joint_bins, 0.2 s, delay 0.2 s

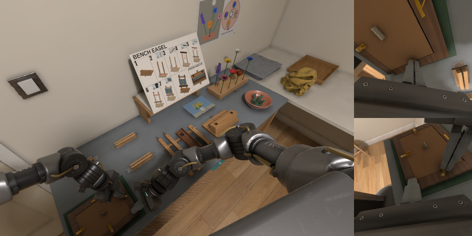R joints 48 20 -100 88 -24 -3 -140, 364 56 32, -10 75 -66, 99 13 0, 0. L joints 64 21 -102 83 -55 -7 31, 445 98 34, -13 -28 -95, 90 -44 0, 1. Torso joints 871. Base. Camera 123 -31 784, 63 -26 -73, -38 -93 0

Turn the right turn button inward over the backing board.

128 128 128 128 128 128 128 0 120 135 136 142 132 107 168 0 128 128 128 128
